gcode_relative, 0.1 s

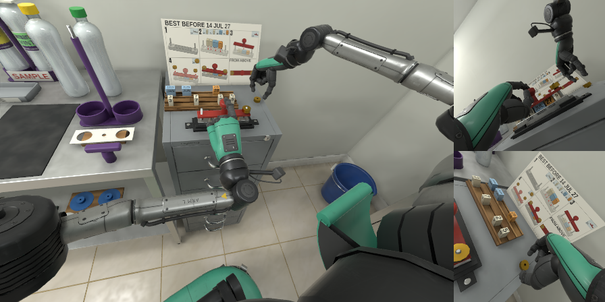R 552 -444 908, 1 0 -100, 98 19 1, 23, tips 14 21 125, 15 73 126, 6 44 74, -10 40 66, -21 39 59. L 474 -256 895, 86 -25 -45, -44 10 -89, 0, tips 32 -78 94, 28 -110 121, 6 -40 64, -10 -37 59, -22 -38 55. Base. Head -31 40. Camera 157 -44 1224, 52 -39 -76, -50 -86 10

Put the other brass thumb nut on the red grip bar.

T1 G91 G1 X-0.1 Y-0.7 Z0.2 A0.0 B0.0 C0.0 S23.1
T2 M100 (index) 0.0 1.2 0.4
